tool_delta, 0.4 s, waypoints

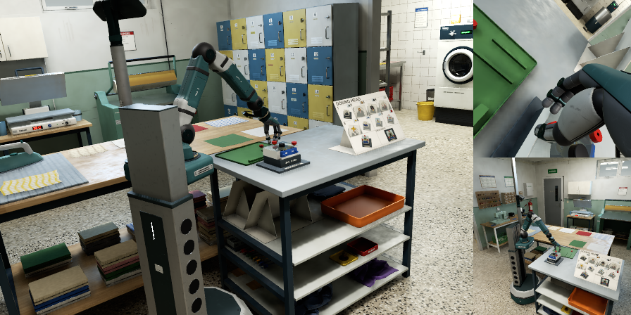R 141 509 1919, 0 100 0, 78 0 62, 26, tips 14 25 124, 23 65 125, 6 66 125. Base. Camera 624, -2 29 96, 100 8 0

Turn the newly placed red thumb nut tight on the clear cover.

R469480500500501508495t503504500i500500500m500500500 B500500501
